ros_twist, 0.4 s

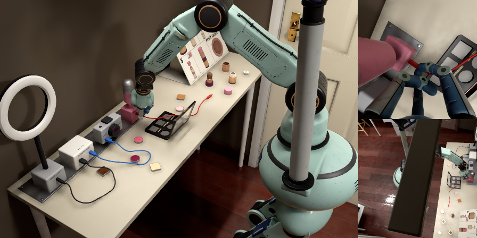R 585 67 184, 28 -17 -95, -96 -6 -27, 16, tips 0 28 103, 7 6 144, -7 6 144. Base. Camera -202 1034 1084, 42 -68 -60, -85 -53 0

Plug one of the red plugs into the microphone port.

twist: {linear: {x: -0.049, y: 0.003, z: -0.007}, angular: {x: 0.00, y: 0.00, z: 0.00}}
gripper: {position: 0.016}
thumb: {thumb_x: 0.000, thumb_y: 0.000, thumb_z: 0.000}
index: {index_x: 0.000, index_y: 0.000, index_z: 0.000}
middle: {middle_x: 0.000, middle_y: 0.000, middle_z: 0.000}
cmd_vel: {linear: {x: 0.000, y: 0.000}, angular: {z: 0.000}}
